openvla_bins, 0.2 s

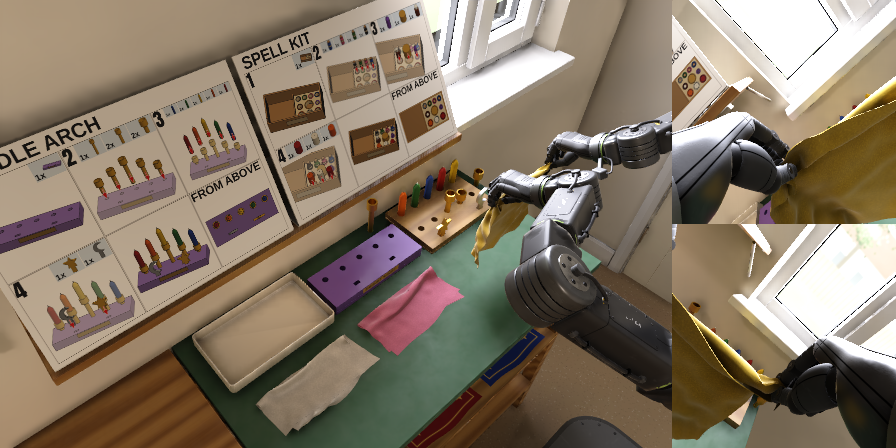R 489 -136 1258, -22 47 86, -61 -75 26, 0, tips 12 38 104, 18 42 106, 3 41 107, -11 38 102, -24 40 92. L 351 -51 1175, -22 47 86, 61 75 -25, 0, tips 14 -38 103, 18 -50 106, 4 -48 105, -11 -42 103, -23 -44 92. Base. Camera 1091, 0 -70 -72

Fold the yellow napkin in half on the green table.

128 128 128 128 128 128 0 128 128 128 128 128 128 128 128 128 128 128 128 128 128 128 128 128 128 128 128 128 0 128 128 128 128 128 128 128 128 128 128 128 128 128 128 128 128 128 128
